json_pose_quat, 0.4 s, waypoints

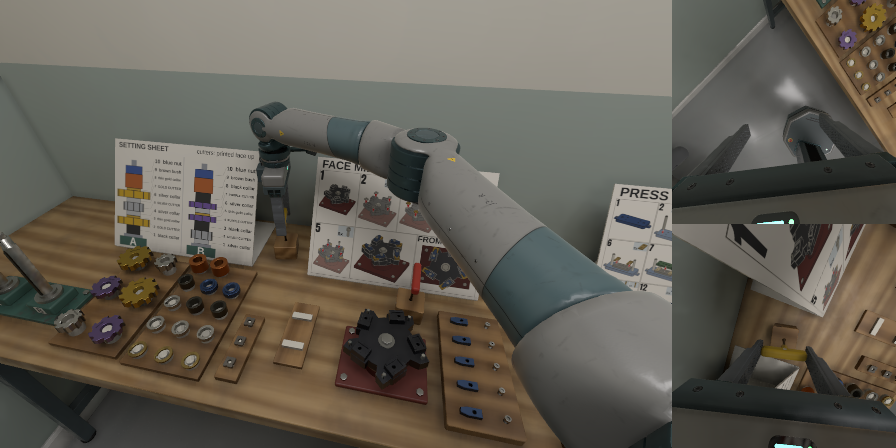R 785 -163 932, 0 0 -100, -92 38 0, 77. L 391 403 1125, 0 0 -100, 41 -91 0, 128. Base. Camera 136 -32 1417, 73 -31 -61, -39 -92 0
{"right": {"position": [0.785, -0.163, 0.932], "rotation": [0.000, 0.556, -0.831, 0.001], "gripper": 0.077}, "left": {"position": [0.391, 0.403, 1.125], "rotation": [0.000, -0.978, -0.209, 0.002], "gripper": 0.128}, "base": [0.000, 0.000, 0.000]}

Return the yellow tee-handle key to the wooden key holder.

{"right": {"position": [0.785, -0.164, 0.932], "rotation": [0.003, 0.556, -0.831, -0.003], "gripper": 0.090}, "left": {"rotation": [0.001, -0.978, -0.209, 0.002]}, "base": [0.000, 0.000, 0.001]}
